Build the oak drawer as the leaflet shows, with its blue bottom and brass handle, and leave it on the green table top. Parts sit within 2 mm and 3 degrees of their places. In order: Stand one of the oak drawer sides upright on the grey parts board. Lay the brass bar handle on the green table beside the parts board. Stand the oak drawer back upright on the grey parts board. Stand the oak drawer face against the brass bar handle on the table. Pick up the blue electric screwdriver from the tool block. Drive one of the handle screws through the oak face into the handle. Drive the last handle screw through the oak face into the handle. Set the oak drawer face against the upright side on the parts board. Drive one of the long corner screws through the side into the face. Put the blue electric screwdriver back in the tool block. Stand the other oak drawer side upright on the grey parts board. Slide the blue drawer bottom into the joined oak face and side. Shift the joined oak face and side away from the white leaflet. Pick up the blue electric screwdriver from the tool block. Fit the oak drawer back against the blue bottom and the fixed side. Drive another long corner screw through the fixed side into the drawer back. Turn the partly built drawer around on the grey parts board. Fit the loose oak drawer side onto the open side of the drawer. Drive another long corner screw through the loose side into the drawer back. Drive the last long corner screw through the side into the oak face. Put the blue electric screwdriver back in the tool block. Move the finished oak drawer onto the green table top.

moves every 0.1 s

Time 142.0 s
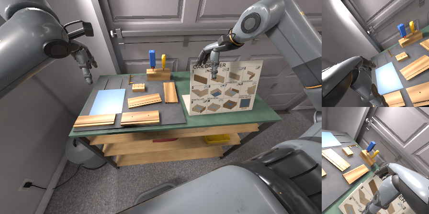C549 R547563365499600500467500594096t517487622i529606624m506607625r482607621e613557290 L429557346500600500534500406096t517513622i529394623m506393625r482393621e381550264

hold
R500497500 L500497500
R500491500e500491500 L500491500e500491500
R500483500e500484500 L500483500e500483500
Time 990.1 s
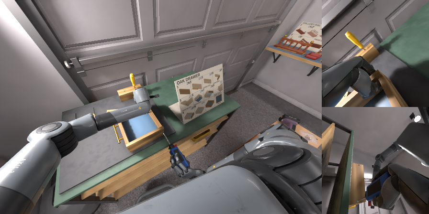C549 R516648296450498587430442459035t503521621i525567624m506577624r486567620e600589293 L463643381499600501543502410008t517468623i524443625m506444626r487446622e418578288

R508499486 L502499502499497500500
R505499491t514546481i498476490r500499500 L504499505499496499500
R502499496 L507499507500496499500
R501500499 L511499509500496500500i498526486m500515492r501507497
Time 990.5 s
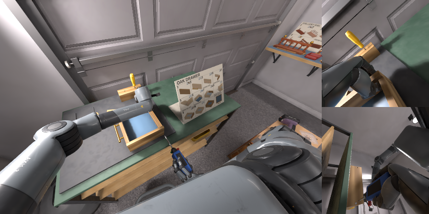C549 R519648293450498587430441458035t502521621i525567624m506577625r486568621e601589292 L464643383499600501547501412008t516469623i524445625m506445625r487445622e422578290

L514499510500496500500
L516499510500497500500
L517498509500497500500t509455475i498524487r501509496
R500499500t514546482m500485496 L516498508
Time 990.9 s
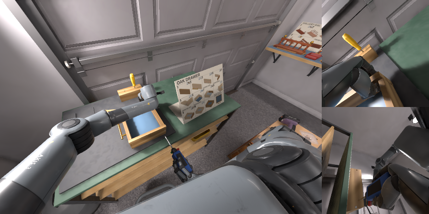C549 R519648292450498587430441458035t502521621i525567624m506577625r486568621e601590292 L470643387499600500551501414008t515470623i524446624m506445625r487443622e432578292

L513499507500498499500
L509499505500498499500
Rt514545482i498477491r501497499 L506498503500498500500
L504498502
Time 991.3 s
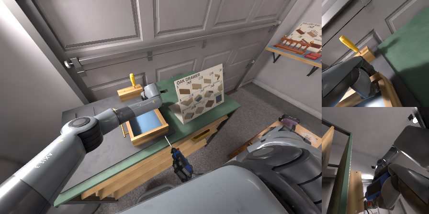C549 R519648292450498587430441458034t501521621i525567624m506577625r486568621e601590292 L474643389499600500552500414008t514470623i524446624m506444626r487443622e438577293

Lt512455474i498523488r501511495
hold
Rt513545482r501496499
hold
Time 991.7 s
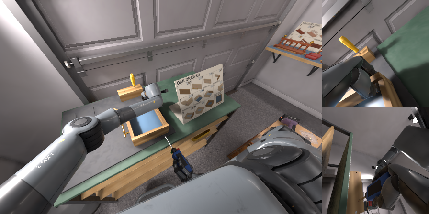C549 R519648292450498587430441458034t501521621i525567624m506577625r486568621e601589292 L474643389499600500552501414008t515470623i524446624m506444625r487443622e439577293

hold
hold
hold
hold
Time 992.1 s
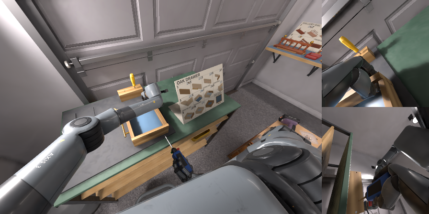C549 R519648292450498587430441458034t500521621i525566624m506577625r486568621e601589292 L474643389499600500552501414008t515470623i524446624m506444625r487443622e439577293

L500499501500497499500
Lt512454474i498522489
L499498501500496500500
L499499502500495500500
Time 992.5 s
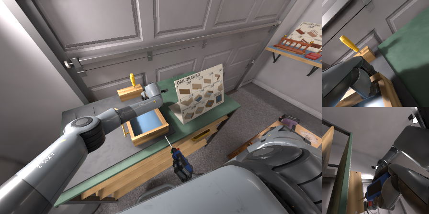C549 R519648292450498587430441458034t500521621i525566624m506577625r486568621e601589292 L474643390499600500554501416008t515470623i524447624m506444626r487442622e440577293

L498499503500494500500
L498499502500494500500
L499499502500494500500t513454473i498521489m500515493e509495501
L498499502500494499500
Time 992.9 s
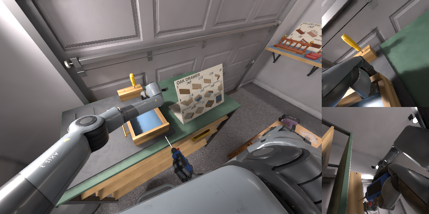C549 R519648292450498587430441459034t500521621i525566624m506577625r486568621e601589292 L473643391499600500559501419008t515470623i524447624m506444626r486441622e443576293

L498499502500495499500e506494502
L499499501500496500500
hold
L500499499500497500500
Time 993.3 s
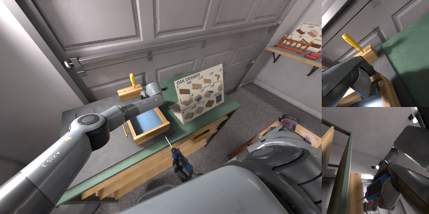C549 R519648292450498587430441458034t500521621i525566624m506577625r486568621e601589292 L473643391499600500561501421008t515470623i524447624m506444626r486441622e444575293

Lt514453473i498520490
hold
Rt513545483r501495499
hold
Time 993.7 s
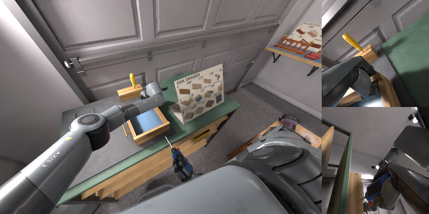C549 R519648292450498587430441458034t500521621i525566624m506577625r486568621e601589292 L473643391499600500561501421008t515470623i524447624m506444626r486441622e445575293

hold
hold
hold
Lt515453472r501513494
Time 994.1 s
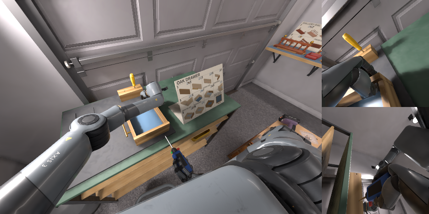C549 R519648292450498587430441458034t499521620i525566624m506577625r486568621e601589292 L473643391499600500561501421008t515470623i524447624m506444626r486441622e444575293

hold
Lt515454473i498519491m500515492r501511496
Lt507476492i499509497m500507497r500506498
L501499500500499500500t499500500i500500499m500501500r500500501e500495501
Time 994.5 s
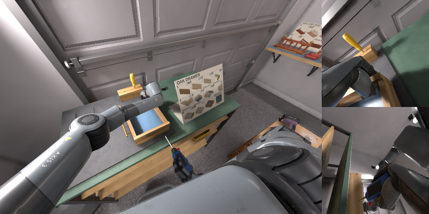C549 R519648292450498587430441458034t499521620i525566624m506577625r486568621e601589292 L473643391499600500561501421009t516471623i524446625m506443626r486441623e444575293

L500499500500501500500t500501500i500499500m500499500r500499500e497494502
L500499499500502500500t500501500i500498500m500498500r500498500
L500499499500503499500t501501499i500498500m500498499r500498499
L500500499500505499500t501502499i500497499m500497499r500497499
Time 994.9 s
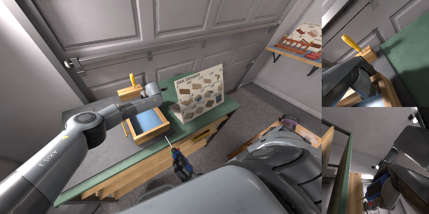C549 R519648292450498587430441458034t499521620i525566624m506577625r486568621e601589292 L473643391499600500558501418014t515473623i524444625m506441626r486439622e442573294

L500499499500506500500t501506500i501489500m500490499r499492499
L500497500500505500500t501510500i501484500m500486499r499490499
R499494500499499501500 L499492500500504500500t501508501i501486501m500487500r499489499
R498486501498497501500 L500485500500504500500t501503501i501492500m500493500
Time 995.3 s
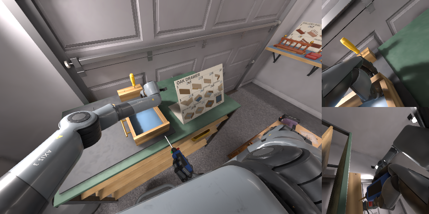C549 R518646292449498586431440458034t499521620i525566624m506577625r486568621e601589292 L473640391499600500551501414038t516482623i526428625m506427625r485427621e438573294

R495473503497494502500 L495478498r500497500
R491460506496492504500 L489473494500501500500t500498500
R485451511494492504500 L479474490500503500500e463486498
R478447517493492504500 L470479485500505500500t500499500e454486493
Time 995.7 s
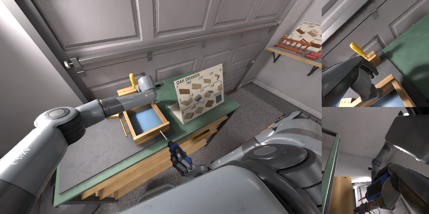C549 R513629296440503580439434456034t499521620i525566624m506577625r486568621e605576297 L467630388499600501548501412038t517481623i526427625m506426625r485426621e427568294

R471448522492495504500 L462486482499509500500
R465452526490498504500 L458492481499514500500
R461458531489501503500 L456496481499517500500
R459464533489503503500 L457499481499518499500e452492472
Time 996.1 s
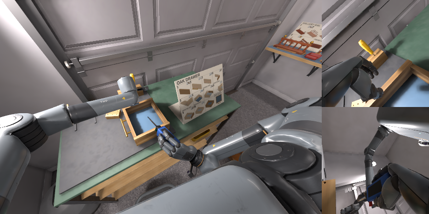C549 R500612306438510578443426464034t499521620i525566624m506577625r486568621e606564301 L452627381499600501532501405038t517481624i526426625m506426625r485426621e405565286

R457470534489505502500 L458499482499519499500e456489469
R456475535489507501500 L458499482499519500500e462489469
R456479535488508501500e478516522 L457499481500519500500e467488468
R456482533488508501500e474520522 L457500481500519500500
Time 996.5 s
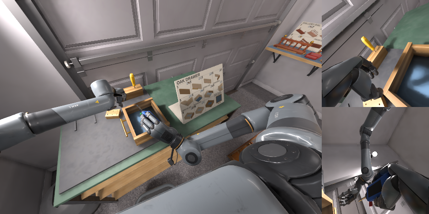C549 R479600323445525580442420486034t499521620i525566624m506577625r486568621e599568308 L431626371499600501500501400038t517480624i526426625m506426625r485426621e388560272

R456485533487508500500e470521522 L457499481499519500500
R456487533487508499500e466521521 L458498482499519500500
R456489532487508499500e462520521 L458498482500519500500
R456490532486508499500e458518520 L458499482500519500500
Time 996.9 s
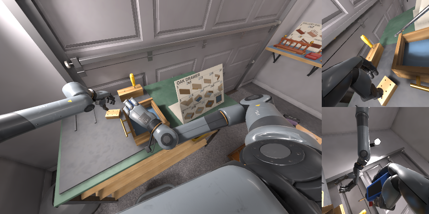C549 R461595336454542579441420508034t499521620i525566624m506577625r486568621e585576317 L413626363499600501472501404038t517480624i526426625m506426625r485426621e379553260

R456492531485508498500e456514519 L459501482499518500500
R455492531484508498500e453508519 L460502482499516500500
R455494531483507497500e451503517 L464507483499512500500
R455495530482506496500e451498515 L469512484499508500500
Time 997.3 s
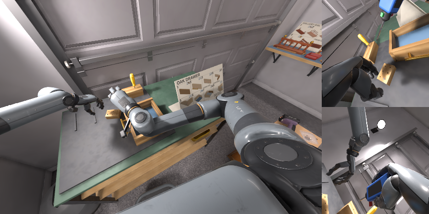C549 R442594349464562570440427534034t499521620i525566624m506577625r486568621e565580325 L397628356500600501453500412038t517480624i526426625m506426625r485426621e375550253

R456495527482506495500e451493513 L474515487
R457496525481505494500e451490510 L478516488
R459497522480504493500t516545483m500485495e453487507 L484514491500501500500
R461497520480503493500e454483505 L489509494
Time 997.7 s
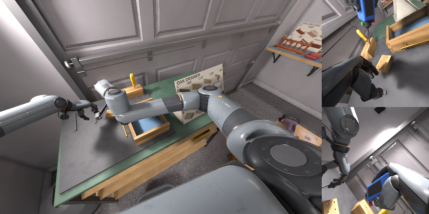C549 R424593359474583550437446556034t499521620i525566624m506577624r486568621e545576330 L389634351500600501450501413038t517480624i526426625m506426625r485426621e374553249

R463497517480501492500e456480503 L495505497
R466498514479500490500e456478500
R469498510479499489500e457477496
R472498506480498489500e457475493
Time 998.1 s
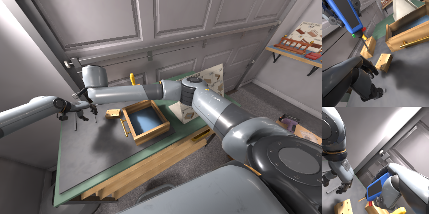C549 R410594363487597522430476568034t499521620i525566624m506577624r486568621e526566330 L388635351500600501450500413038t517480624i526426625m506426625r485426621e374554249

R476502503483497490500 L500499499
R482506501486497491500
R489510500490498494500
R494513500495499497500
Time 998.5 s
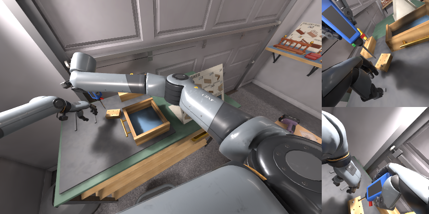C549 R404597363498600503426497567034t499521620i525566624m506577624r486568621e512560325 L388635351500600501450500413038t517480624i526426625m506426625r485426621e374553249

R498513501
R501510500
R501505499
hold
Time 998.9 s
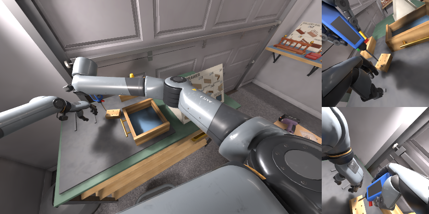C549 R403601363498600502426497567034t499521620i525566624m506577624r486568621e510562324 L388635351500600501450500413038t517480624i526426625m506426625r485426621e374553249

hold
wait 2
R501499500 L502500499
hold
hold
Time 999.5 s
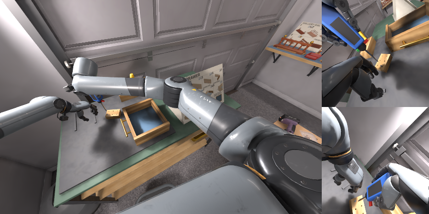C549 R403602363498600503426497567034t499521620i525566624m506577624r486568621e511562324 L388635351500600501450500413038t517480624i526426625m506426625r485426621e374553249

L500499500
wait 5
R499501499
R498504498
R498508498
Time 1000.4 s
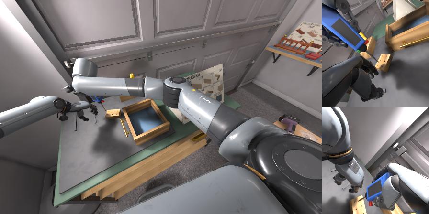C549 R403603363498600502426497567034t499521620i525566624m506577624r486568621e510562324 L388635351500600501450500413038t517480624i526426625m506426625r485426621e374553249

R498509498
R498509498
R498508498
R499506499
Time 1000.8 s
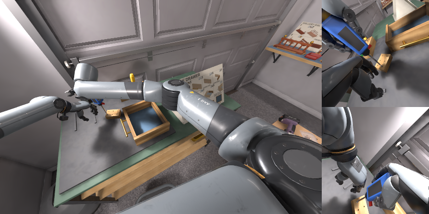C549 R402607362498600502426497567034t499521620i525566624m506577624r486568621e509564323 L388635351500600501450500413038t517480624i526426625m506426625r485426621e374553249

R500504499
R501503500
hold
R500500500
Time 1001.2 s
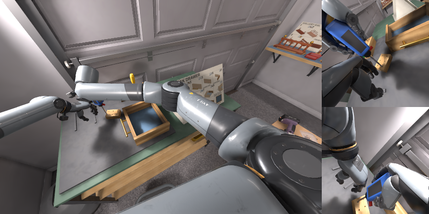C549 R401609362498600503426497567034t499521620i525566624m506577624r486568621e509565323 L388635351500600501450500413038t517480624i526426625m506426625r485426621e374554249

hold
R500501499
hold
R501500499
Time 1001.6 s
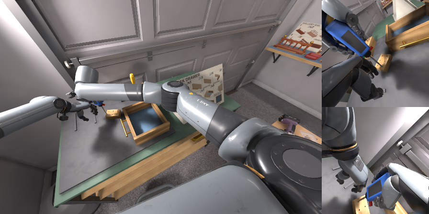C549 R401609362499600503426497567034t499521620i525566624m506577624r486568621e509565323 L388635351500600501450500413038t517480624i526426625m506426625r485426621e374554249

R502500500
R501500501
R500500502
hold
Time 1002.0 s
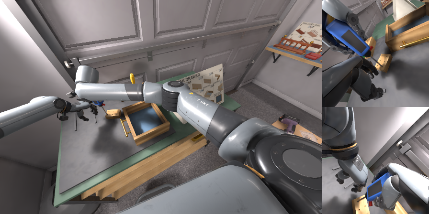C549 R402609362498600503426497567034t499521620i525566624m506577624r486568621e509565323 L388635351500600501450500413038t517480624i526426625m506426625r485426621e374554249

R500501500
R500501499
hold
Rt517545483r501494498
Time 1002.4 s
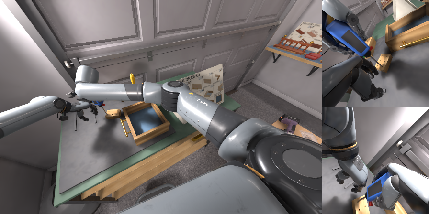C549 R401609362498600503426497567034t499521620i525566624m506577624r486568621e509565323 L388635351500600501450500413038t517480624i526426625m506426625r485426621e374554249

hold
hold
hold
hold
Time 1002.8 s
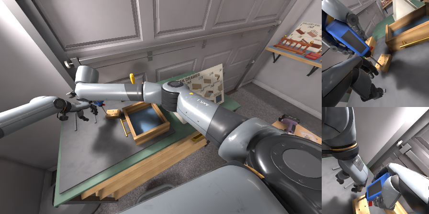C549 R401609362498600503426497567034t500521621i525566624m506577624r486568621e509565323 L388635351500600501450500413038t517480624i526426625m506426625r485426621e374554249

R500502500
R500503500
hold
hold
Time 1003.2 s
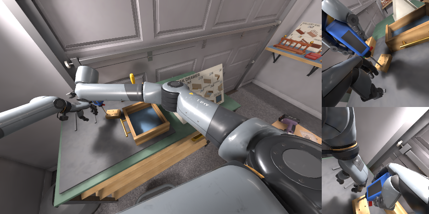C549 R401609362498600503426497567034t500521621i525566624m506577624r486568621e509565323 L388635351500600501450500413038t517480624i526426625m506426625r485426621e373554249

R500502501
R500500501t515545483r501493498
R500497500
R500492500
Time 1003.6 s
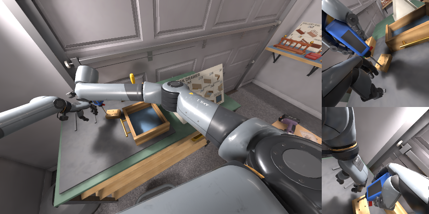C549 R401609362499600503426497567034t500521621i525566624m506577624r486568621e509565323 L388635351500600501450500413038t517480624i526426625m506426625r485426621e374554249

R500485500
R501476499
R502471498e501485504
R502468496e503484504
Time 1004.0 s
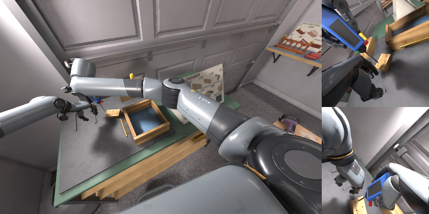C549 R402602362498600503426497567034t500521621i525566624m506577624r486568621e509561324 L388635351500600501450500413038t517480624i526426625m506426625r485426621e374553249

R502471496e502486503
R501481497
hold
hold
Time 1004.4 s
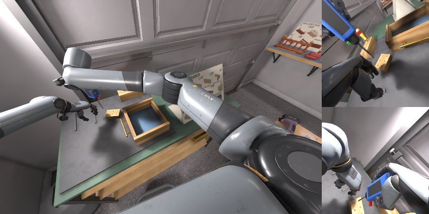C549 R402593361498600503426497567034t500521621i525566624m506577624r486568621e510558325 L388635351500600501450500413038t517480624i526426625m506426625r485426621e374554249

hold
hold
hold
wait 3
R500504500
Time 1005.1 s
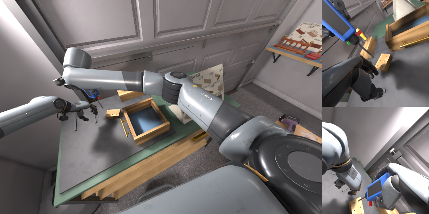C549 R402593361498600503426497567034t500521621i525566624m506577624r486568621e510558325 L388635351500600501450500413038t517480624i526426625m506426625r485426621e374553249

R500510500
R500518501
R500522501
R500523500
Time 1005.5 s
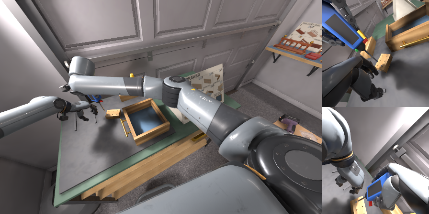C549 R402601361499600502426497567034t500521621i525566624m506577624r486568621e510561324 L388635351500600501450500413038t517480624i526426625m506426625r485426621e374553249

R500519500
R500514500
R500509500
R501506499
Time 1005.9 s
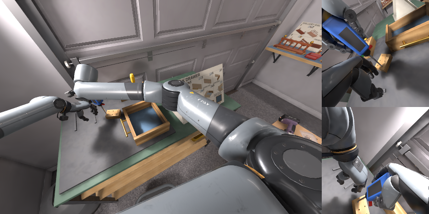C549 R402607361498600502426497567034t500521621i525566624m506577624r486568621e509565323 L388635351500600501450500413038t517480624i526426625m506426625r485426621e374553249

R501505499
R500503500
hold
R500500499
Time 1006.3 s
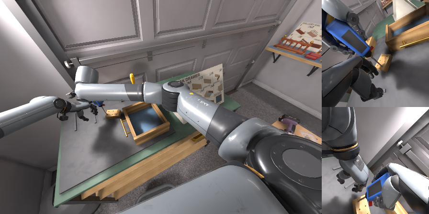C549 R401609361498600503426497567034t500521621i525566624m506577624r486568621e509566323 L388635351500600501450500413038t517480624i526426625m506426625r485426621e374554249

hold
R501500499
R502500500
R501500501
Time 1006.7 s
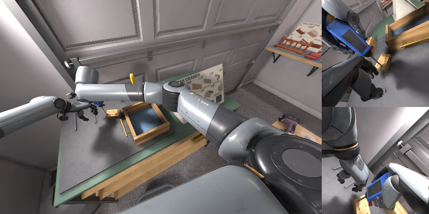C549 R402609361498600503426497567034t500521621i525566624m506577624r486568621e510566323 L388635351500600501450500413038t517480624i526426625m506426625r485426621e374554249

hold
R499500500
hold
hold
